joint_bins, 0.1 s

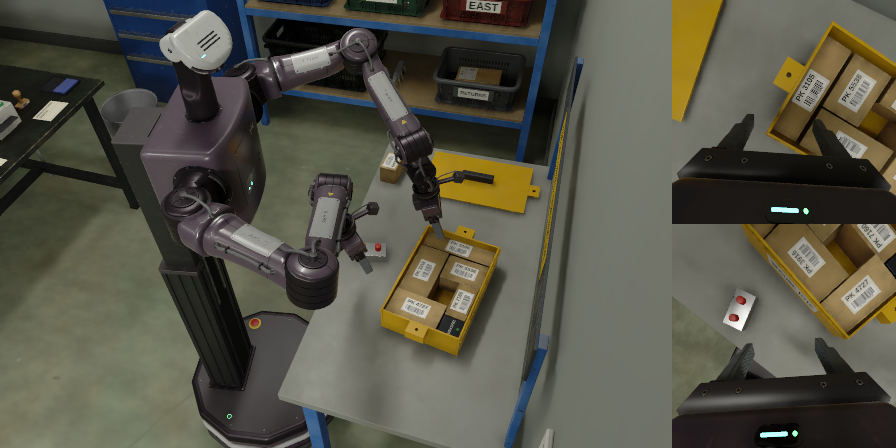R joints 90 29 -102 124 -72 -22 -30, 381 -31 152, 25 15 -96, 53 -85 0, 86. L joints 101 24 -124 87 -56 -4 -20, 580 136 117, 28 4 -96, 10 -99 -1, 84. Torso joints 800. Base. Camera 540 -978 1305, -15 67 -73, 99 14 -7

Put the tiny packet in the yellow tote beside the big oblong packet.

128 128 128 128 128 128 128 200 129 139 128 137 120 123 144 194 128 128 128 128
